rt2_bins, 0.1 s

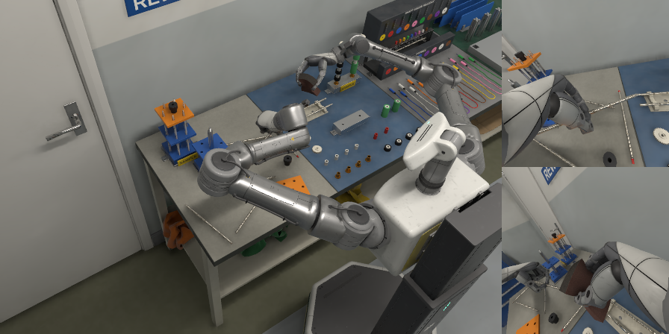R 681 -69 219, -41 73 -55, 87 49 0, 36, tips 13 20 135, 25 73 136, 7 71 136, -11 78 132. L 602 131 146, 11 -26 -96, -91 -41 0, 0, tips 18 -43 123, 19 -59 124, 7 -48 68, -11 -47 60. Base. Camera -315 826 1362, 52 -34 -78, -54 -84 1

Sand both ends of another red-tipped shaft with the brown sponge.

0 128 128 128 128 128 128 204 128 128 128 128 128 128 128 128 128 128 128 128 128 136 110 127 128 121 255 128 128 128 128 128 128 128 128 128 128 128 128 128 128 128
